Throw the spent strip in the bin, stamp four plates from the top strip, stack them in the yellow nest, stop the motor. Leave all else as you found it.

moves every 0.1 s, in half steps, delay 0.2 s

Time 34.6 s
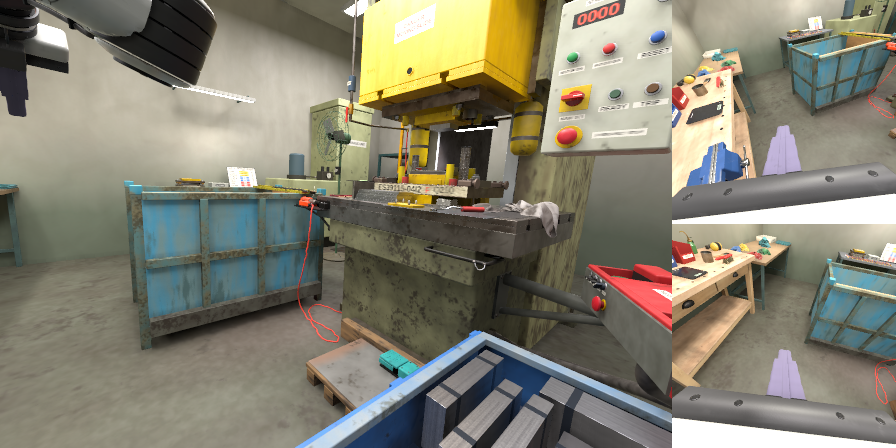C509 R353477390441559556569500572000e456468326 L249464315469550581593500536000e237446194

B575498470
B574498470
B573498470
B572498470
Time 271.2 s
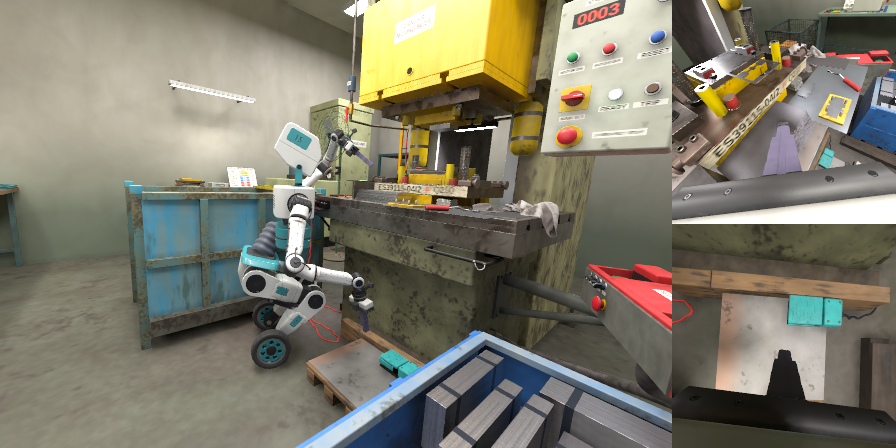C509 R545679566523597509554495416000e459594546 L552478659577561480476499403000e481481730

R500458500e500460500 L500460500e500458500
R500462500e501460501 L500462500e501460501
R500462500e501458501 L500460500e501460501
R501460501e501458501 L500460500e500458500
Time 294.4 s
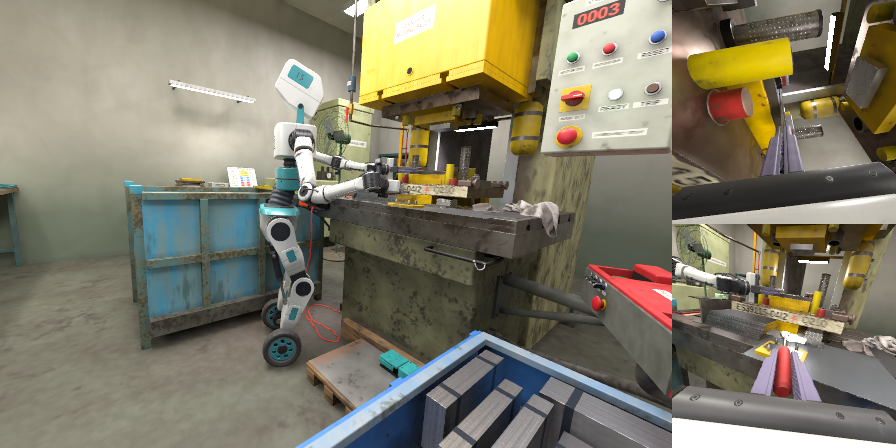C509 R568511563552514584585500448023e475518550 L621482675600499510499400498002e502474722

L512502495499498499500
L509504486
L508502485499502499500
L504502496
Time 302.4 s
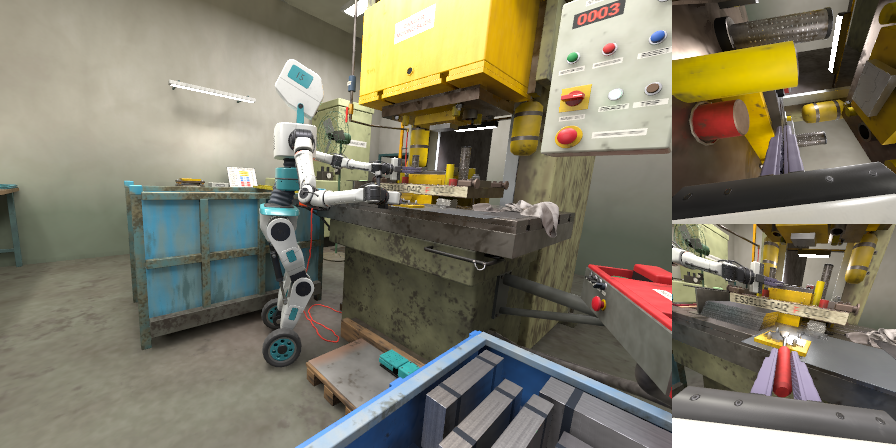C509 R571522567553514584585500447023e474520553 L628482679600500510500400500002e503472720

R529484541
R528464528500506500500 L500500500
R532448512500514500500 L497500500
R540462491500524500500e503506516 L475500499
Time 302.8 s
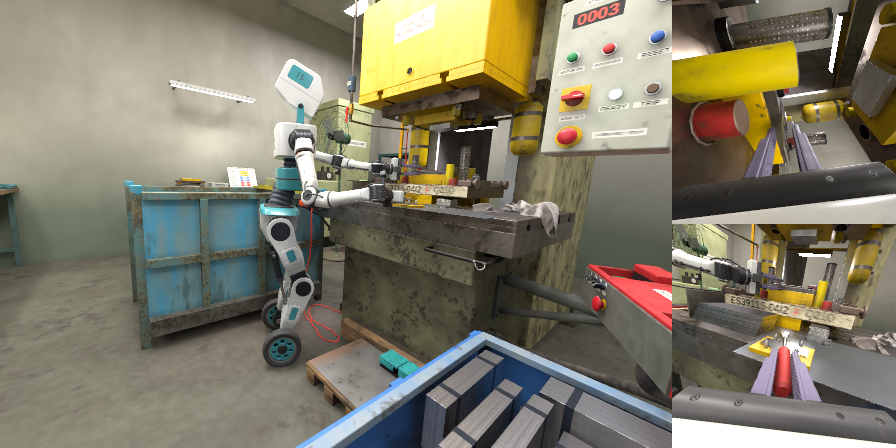C509 R577520577553513584585500447023e477522557 L628482679600500510500400500030e503472720

R548486476503532500500e500512524 L449498500500500500503
R550496469503534500500e494514524 L422498494
R548498467501536499500e496514522 L407494489503500500500
R548498467500536500500e496512525 L409476482511504503500
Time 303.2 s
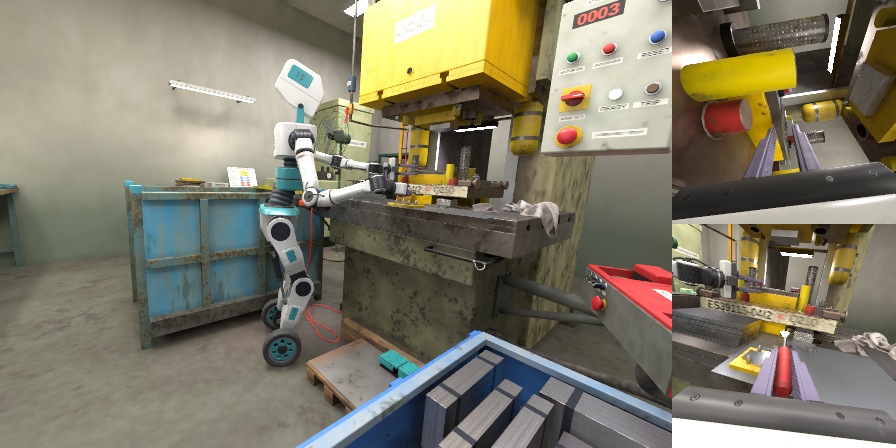C509 R586513576566514574575500434023e478523561 L622482678600500510500400500030e502473725

R548498467500536500500e500510527 L422458482521508508497
R548498467500536500500e504510529 L436446482528508510500
R547498466500536500500e507510529 L446442482532508512494
R547498466500536500500e511508530 L452438479533510513500
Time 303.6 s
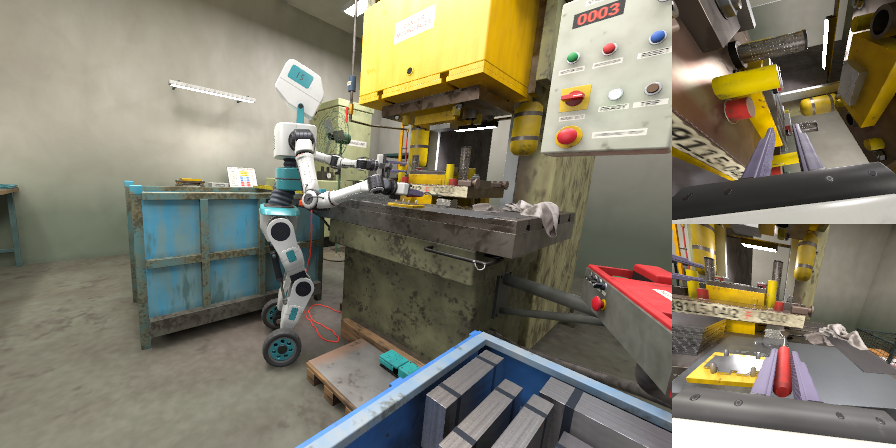C509 R597513569583514554555501416023e477525566 L603477675600503506503400492033e499470736

R546498464500536497500e514506533 L453438480533510513500
R546500464500536497500e521506538 L453440483533510513500
R543506467500534500500e525504542 L453440483533510513496
R541520474500530500500 L456440483532510514500
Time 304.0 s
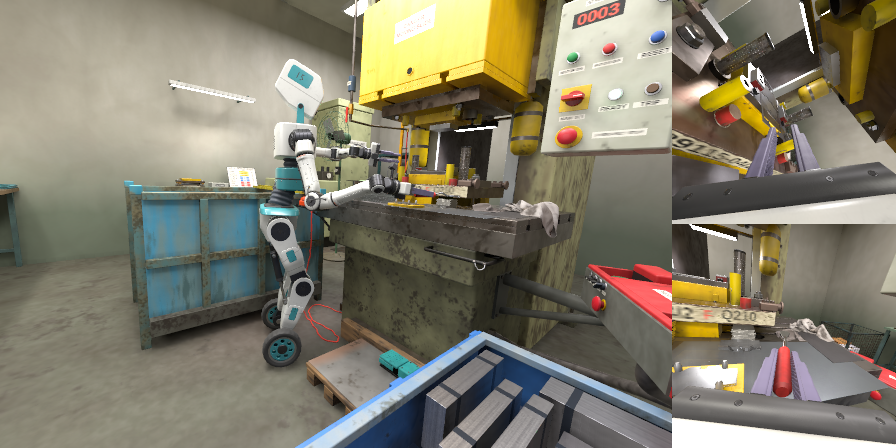C509 R607513561595513530530501405023e479527572 L592464671599511501511406468027e499456741

R539538481500524500500 L456440483530512513497
R533550489500516500500 L458442484532514512500
R523550496501510501500 L460442485532514512500
R511542498 L461442487531514510500
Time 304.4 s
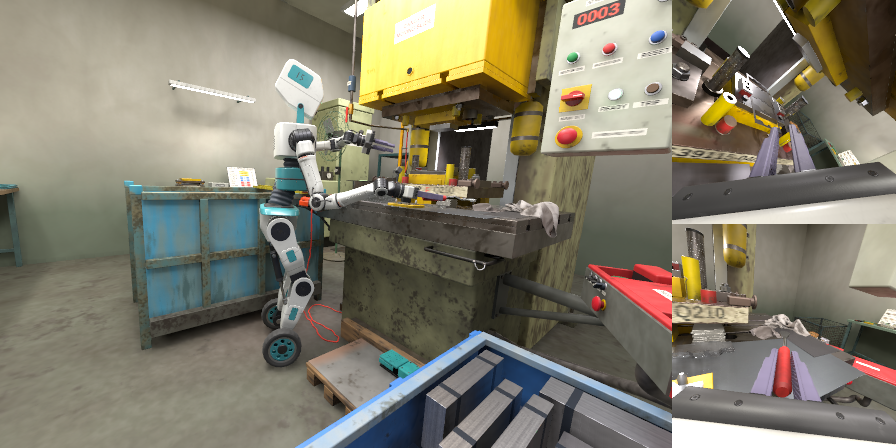C509 R617517555599513508508501400023e484528581 L582452668598521497516418445020e497441743

R504530499500502500500 L462442488531516510495
R500516500 L465444488531518510500
R500504500497500500522 L468446488528518510497
L471446489528520510500
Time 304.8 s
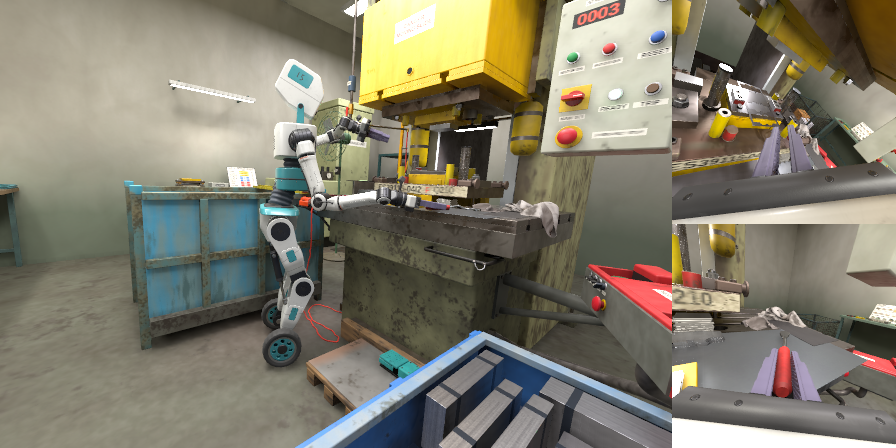C509 R620526554599514503503501400023e485528583 L573439665595530492514435425015e492427743

L472446490529520509500
L472446493529520509500
R497498500 L471448491528520510496
R489474499 L472448490528520510500
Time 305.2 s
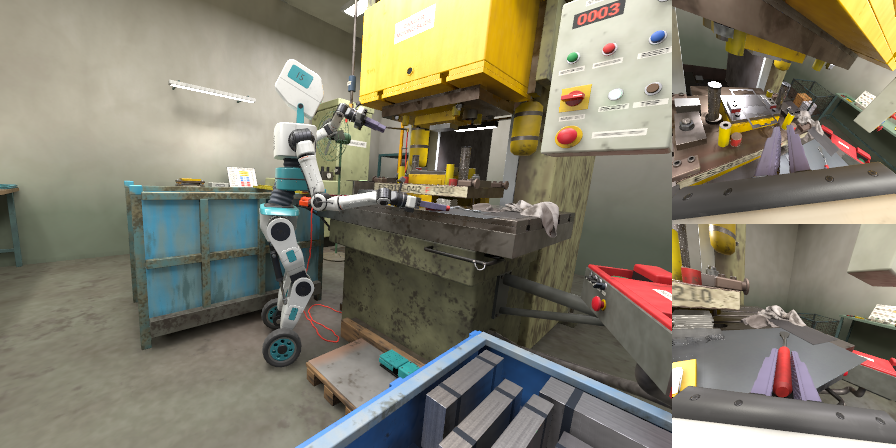C509 R620526554599514503503500400023e485528583 L566427662591539486506454411012e487418743

R476452500500500500500 L472448490529522509500
R456440499500496506500 L472446493529522509500
R439440498498490513493 L471448494529520509494
R431458498496484520500e479500462 L472450493528520507500e482464471
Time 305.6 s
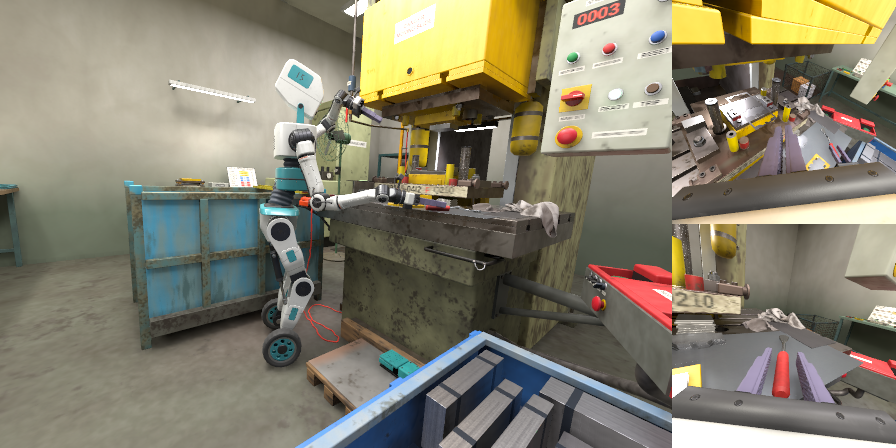C509 R617521554599514503503500400045e484528583 L560416660585549482494474404006e483410740

R426482499494480527489e477496445 L474452492525520507500
R425496497493478528500e477490432 L480460496519514507500
R425500497493476528486e478484431 L486472496515510505500
R424506499494476529500 L493486498
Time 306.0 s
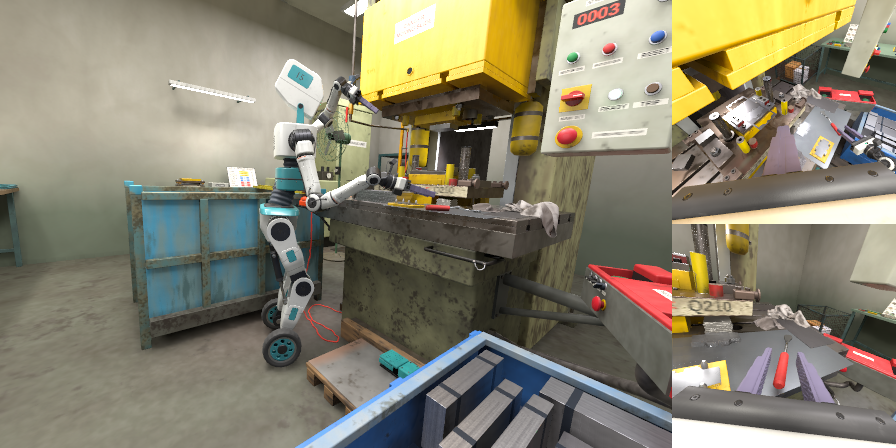C509 R603512554595528512513498401042e479528576 L554404659579558480480494402000e480403734

R425516503494478529495 L499496501503502500500
R426534505491480529500
R429552505490482531497
R434570508490484531500e469494477
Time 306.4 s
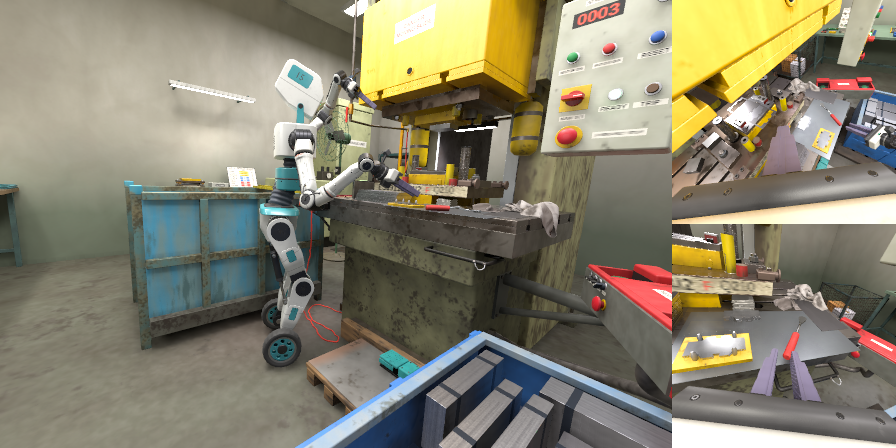C509 R586514554584548525529498404023e474525563 L552401659576562481475500403000e479400730

R441588512489486529496e468500491
R451598514486490526500e465504500
R460602515486492523497e464506505 L500500500
R462602515489494521500e468506510
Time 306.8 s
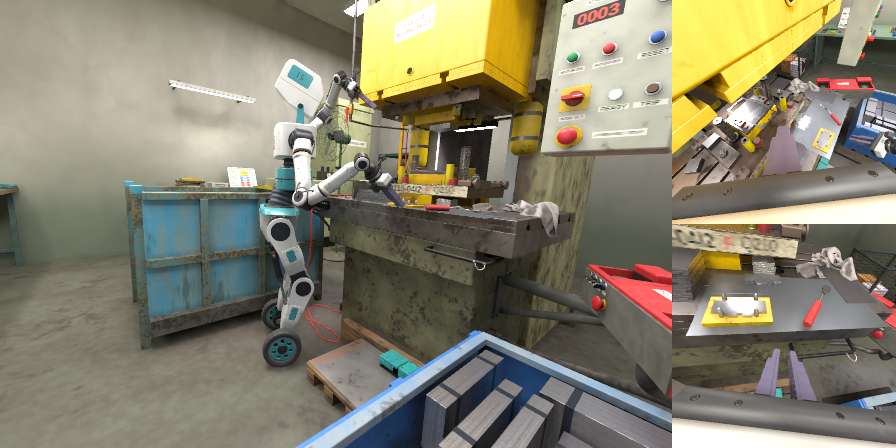C509 R572528556569567529541498409016e466524558 L552401659576562481475500403000e479400730

R464602514489496521497e471506513
R464602514487496522500e475504511
R465602515487494522500e480504510
R465602515488494519500e484506512
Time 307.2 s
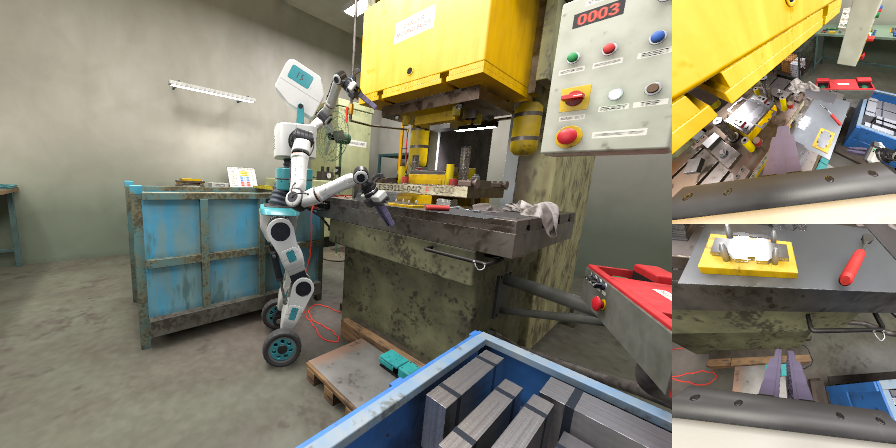C509 R563551559555579525545497411010e459525560 L552401659576562481475500403000e479400730

R464600514488496519497e487506512
R463600512489496521500e492504512
R465598512488496519495e498504513
R467596514488496519500e502506514
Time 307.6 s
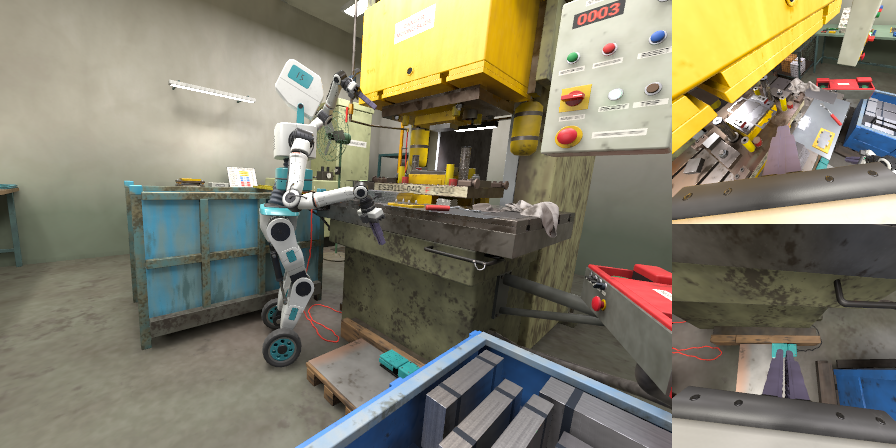C509 R556573562541589519549496413004e455526562 L552401659576562481475500403000e479400730

R467590514488496519500e506506513
R474572510491496514500e507500499
R481550506494498511500e505494485
R490526501e504494486
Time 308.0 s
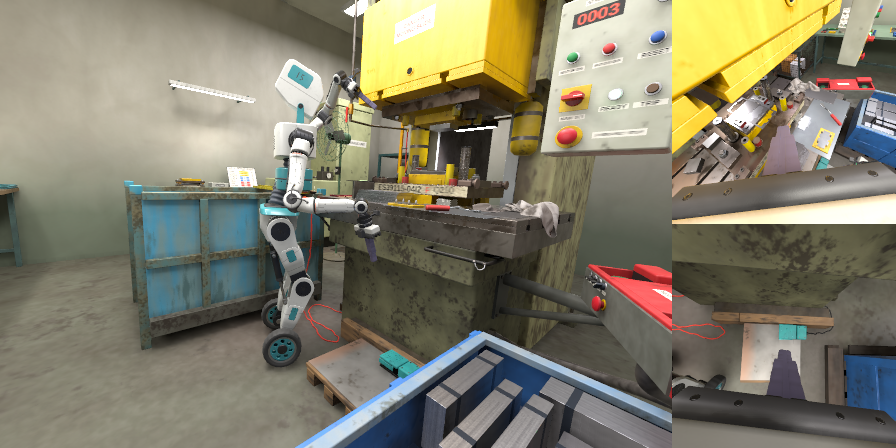C509 R548594565527595512553496415000e455528565 L552401659576562481475500403000e479400730

hold
hold
hold
hold
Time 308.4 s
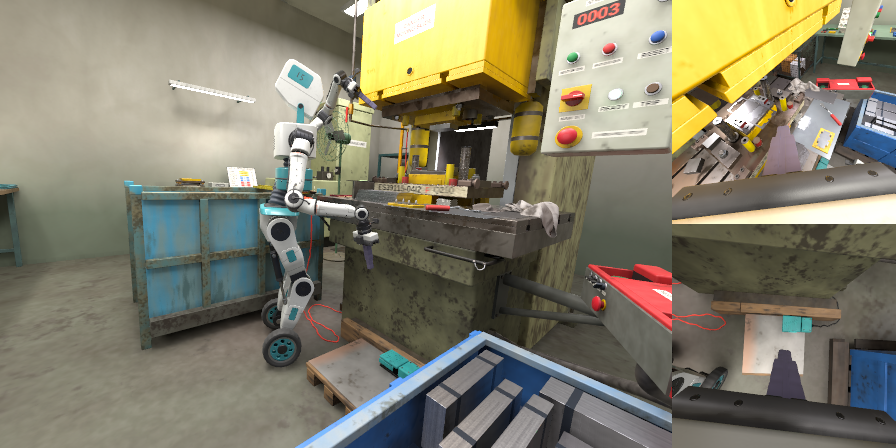C509 R546601566522597510554496416000e456527563 L552401659576562481475500403000e479400730

hold
R499500499
hold
R499500499
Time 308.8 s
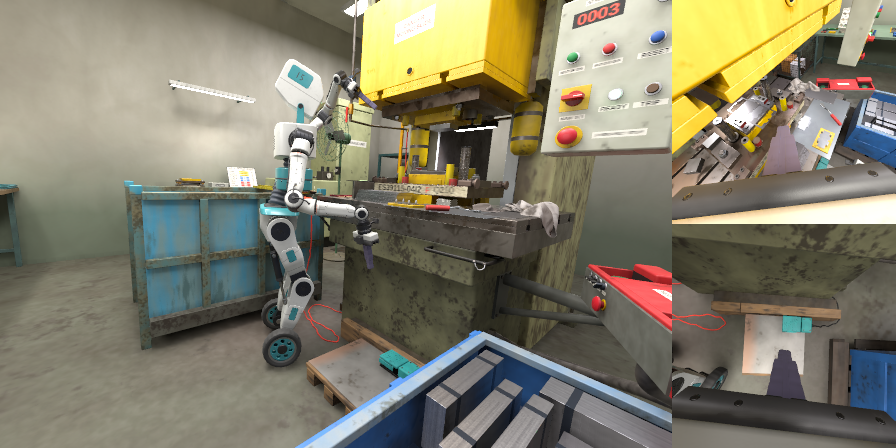C509 R546601566522597510554496416000e456527563 L552401659576562481475500403000e479400730

hold
hold
hold
hold
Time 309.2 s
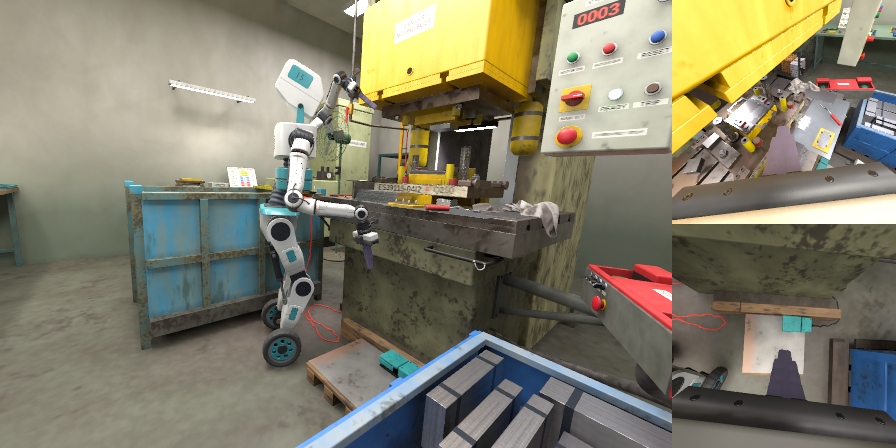C509 R545601565522597510554496416000e456527563 L552401659576562481475500403000e479400730

hold
hold
hold
hold
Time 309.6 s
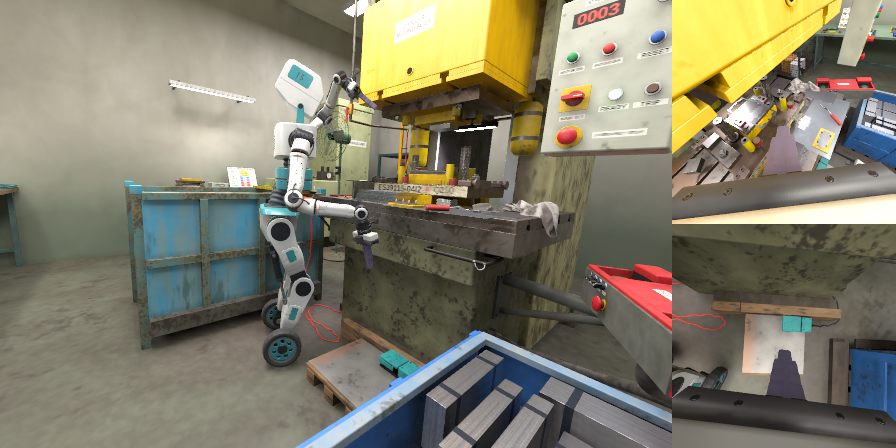C509 R545601565522597510554496416000e456527563 L552401659576562481475500403000e479400730

hold
hold
hold
hold
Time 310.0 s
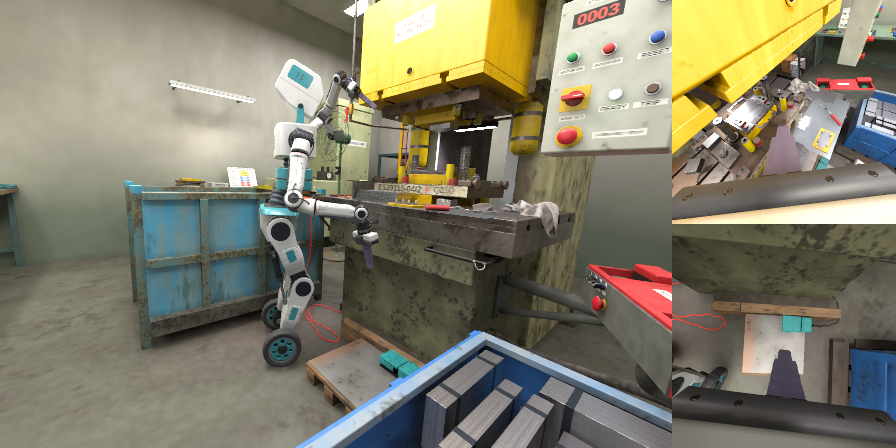C509 R545601565522597510554496416000e456527563 L552401659576562481475500403000e479400730

hold
hold
hold
hold
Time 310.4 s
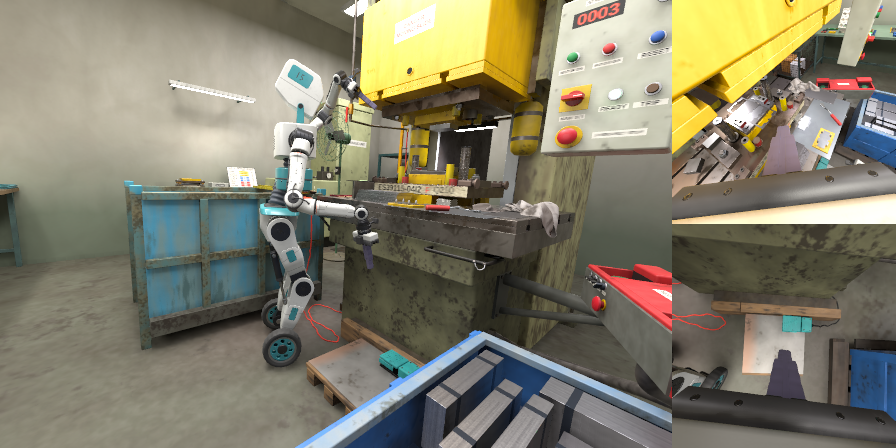C509 R545601565522597510554496416000e456527563 L552401659576562481475500403000e479400730

hold
hold
R500504500 L500506500
R500512500e500512500 L500512500e500512500
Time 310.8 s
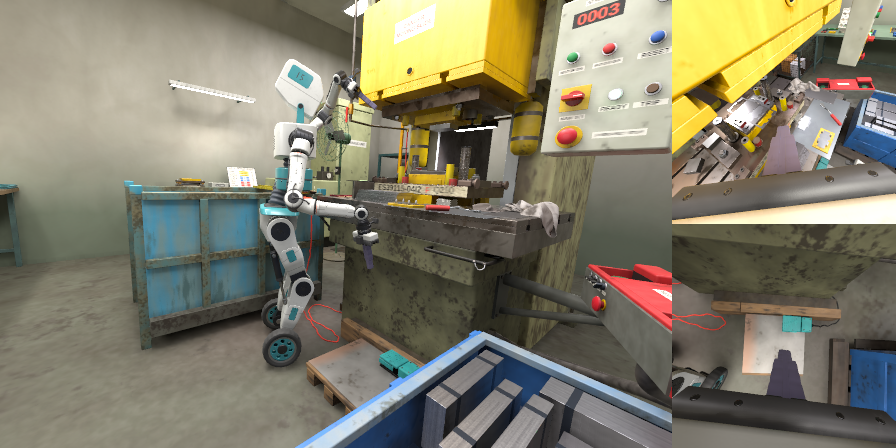C509 R545601565522597510554496416000e456527563 L552401659576562481475500403000e479400730

R500520500e500524500 L500520500e499522499
R500526500e500530500 L500526500e499528499
R500532500e500534500 L500532500e499534499
R500540500e500540500 L500540500e500540500
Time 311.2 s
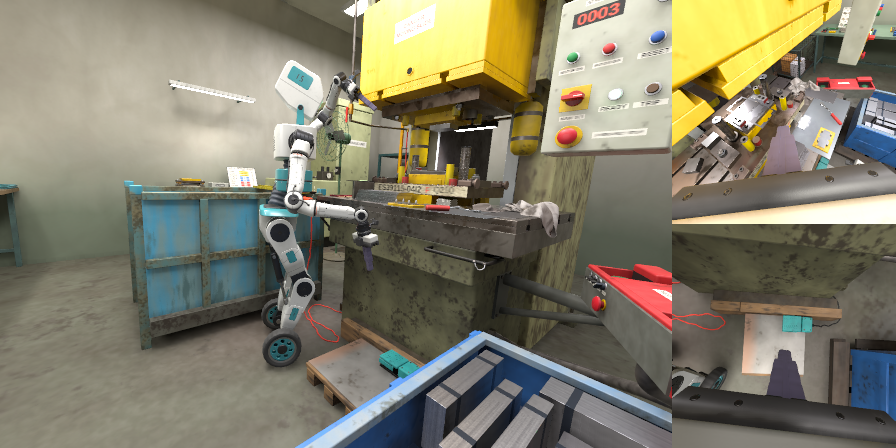C509 R545604565522597510554496416000e456529563 L552403659576562481475500403000e479403731

R500546500e500542500 L500546500e501544501
R500552500e501542501 L500552500e503546506
R500550500e501542501 L500548500e501544504
R500544500e500542500 L501544501e501542501
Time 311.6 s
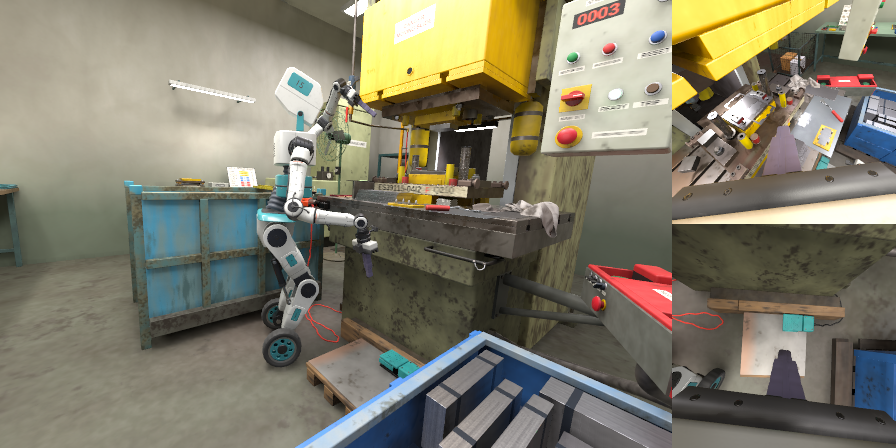C509 R545612565522597510554496416000e456537563 L552412659576562481475500403000e479411731

R500540500e500540500 L500542500e500542500
R500540500e500540500 L500542500e500540500
R500538500e500540500 L500538500e499540499
R500540500e500540500 L500538500e499540499
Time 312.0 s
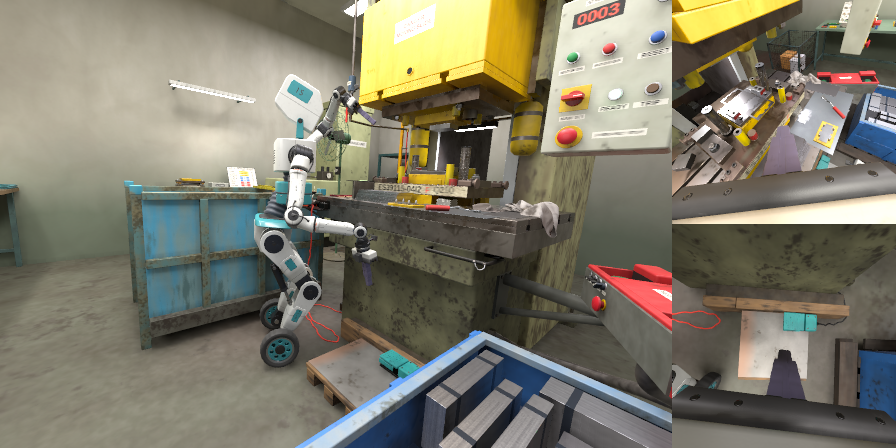C509 R545623565522597510554496416000e456547563 L552422659576562481475500403000e479421731

R500540500e500540500 L500538500e500540497
R500542500e500540500 L500542500e500540500
R500540500e500540500 L500540500e500540500
R500538500e500540500 L500538500e500540500
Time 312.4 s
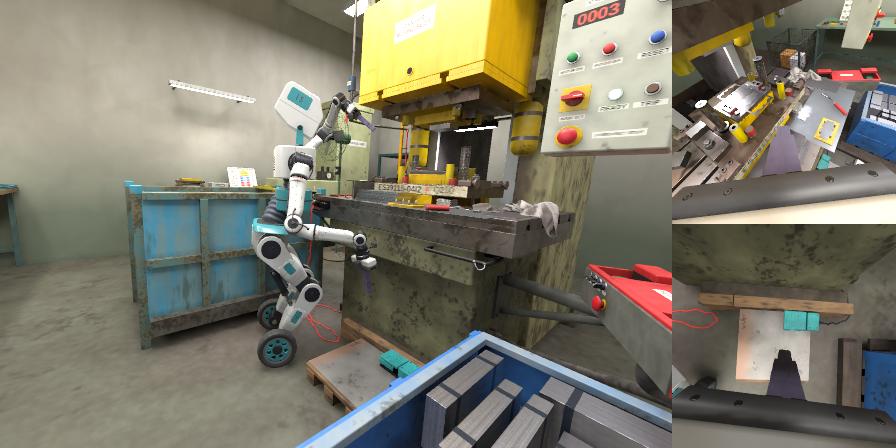C509 R545631565522597510554496416000e456555563 L552431659576562481475500403000e479430731

R500536500e499540499 L500538500e499540499
R500542500e500542500 L500542500e500542500
R500542500e500542500 L500542500e500542500
R500544500e500542500 L500544500e501542501
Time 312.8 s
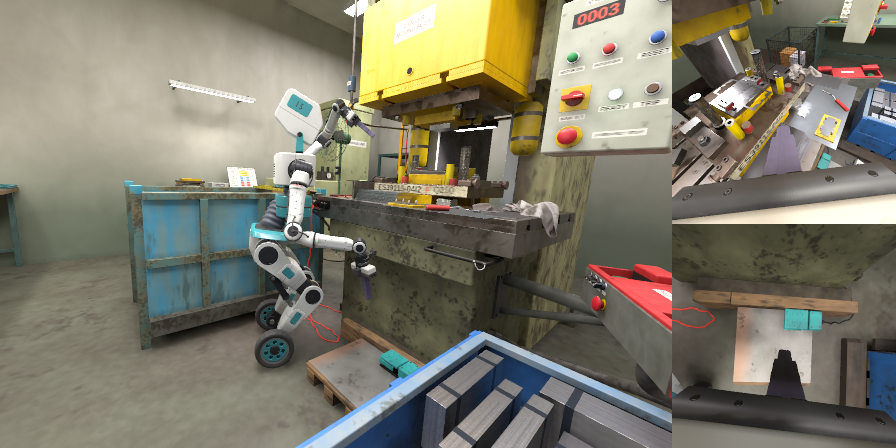C509 R545640565522597510554496416000e456564563 L552440659576562481475500403000e479438731

R500542500e500540500 L500542500e500542500
R500540500e500540500 L500540500e500540500
R500536500e500540500 L500538500e499538499
R500540500e500540500 L500540500e500540500
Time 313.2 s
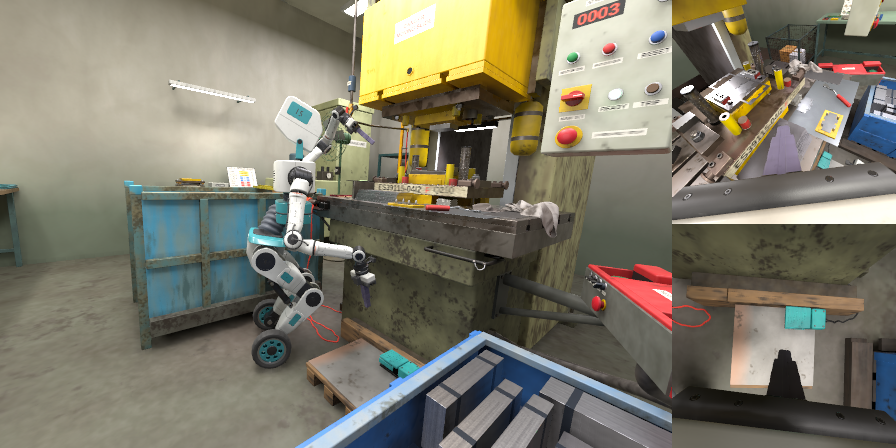C509 R545650565522597510554496416000e456573563 L552449659576562481475500403000e479448731

R500540500e500540500 L500540500e500540500
R500542500e500540500 L500540500e500540500
R500538500e500540500 L500538500e499540499
R500538500e500540500 L500538500e500540500
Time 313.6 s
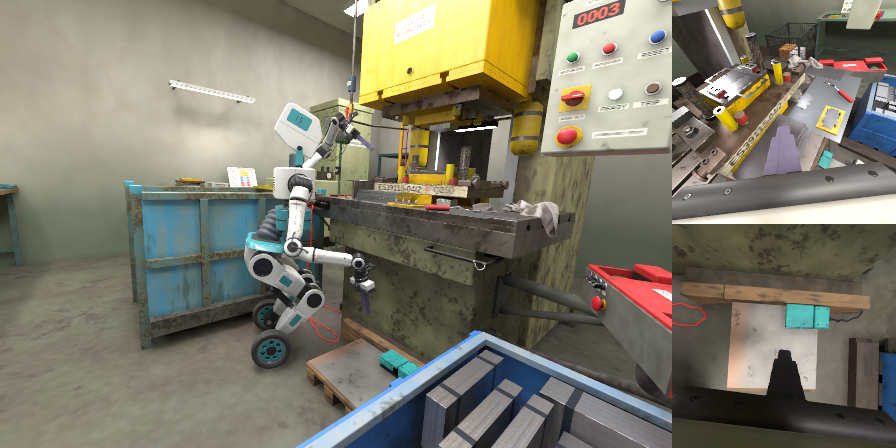C509 R545658565522597510554496416000e456582563 L552458659576562481475500403000e479456731

R500540500e500540500 L500540500e500540500
R500542500e500540500 L500542500e501542501
R500540500e500540500 L500542500e500540500
R500538500e500540500 L500540500e500540500
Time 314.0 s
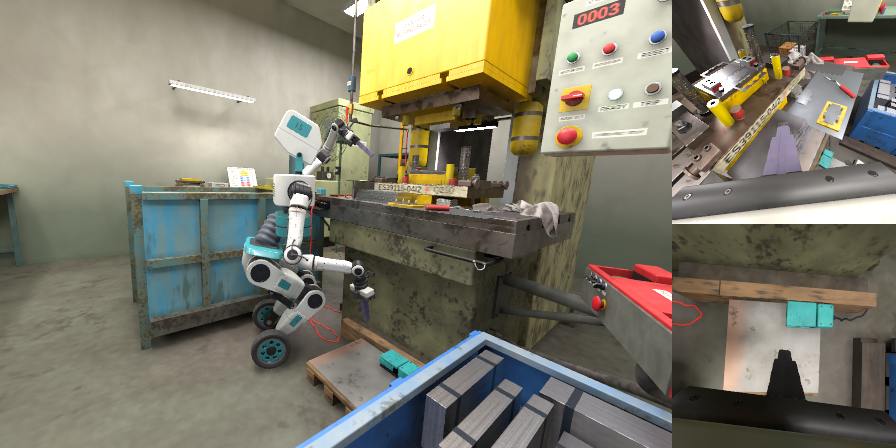C509 R545667565522597510554496416000e456591563 L552466659576562481475500403000e479465731

R500538500e500540500 L500538500e499540499
R500542500e500540500 L500540500e500540500
R499542499e500540500 L500540500e500540500
R500538500e500540500 L500538500e500540500
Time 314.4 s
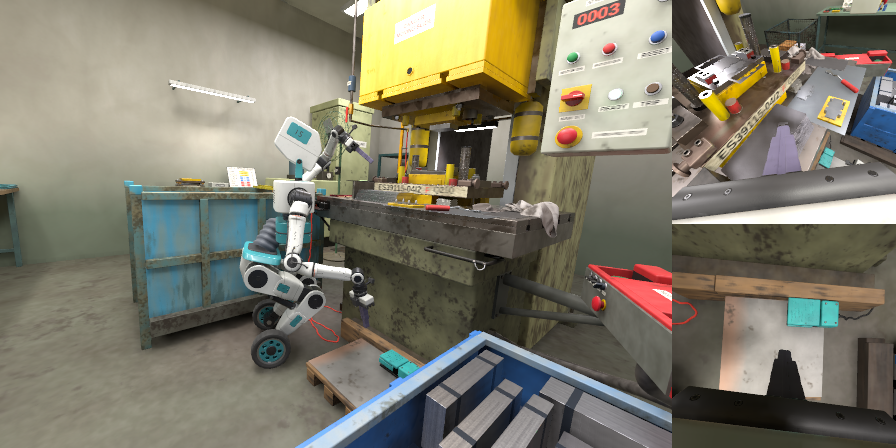C509 R545676566522597510554496416000e456600563 L552475659576562481475500403000e479474731

R500534500e499540499 L500534500e499538496
R500528500e499540499 L500528500e496536493
R500520500e499528499 L500520500e499526496
R500512500e500514500 L500512500e499514499
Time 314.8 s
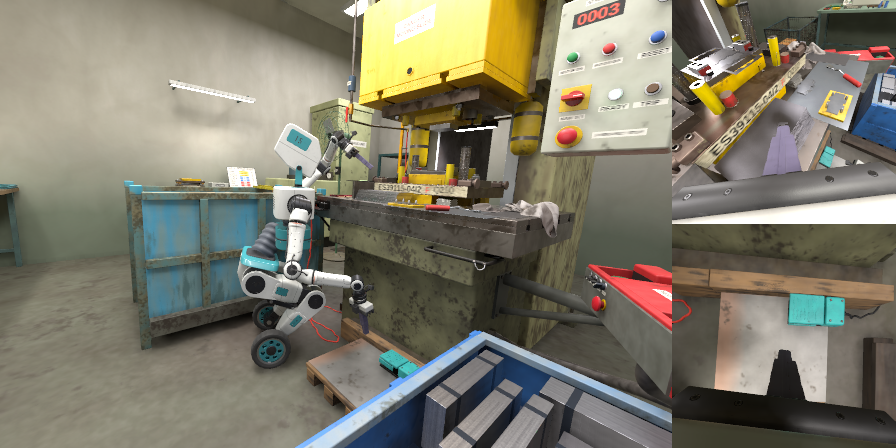C509 R545684566522597510554496416000e456608563 L552484659576562481475500403000e479482731

hold
hold
hold
hold
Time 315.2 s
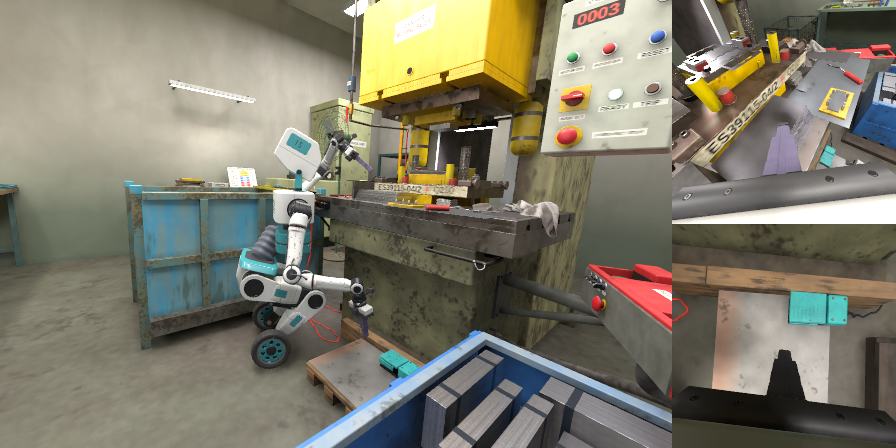C509 R545687565522597510554496416000e456613563 L552486659576562481475500403000e478486730

L500502500
hold
hold
hold
